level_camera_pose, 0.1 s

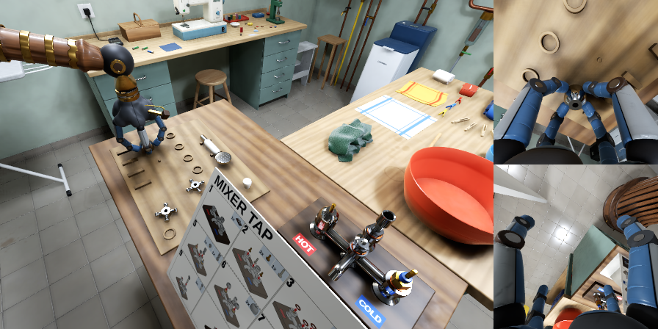R 298 246 -368, 0 100 0, -41 0 91, 195, tips 0 -110 179, 109 0 179, 0 109 179, -109 0 179. L -327 538 611, 0 100 0, 48 0 -88, 46, tips 0 33 179, 32 0 179, 0 -33 179, -32 0 179. Base. Camera 569, 3 71 70, 100 -4 0
R574561158500600500459500591195t500500500i500500500m500500500r500500500 L418635403500600500548500412046t500500500i500500500m500500500r500500500 B500500500

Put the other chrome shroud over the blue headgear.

L418635403500600500547500412037t500495500i494500500m500505500r506500500
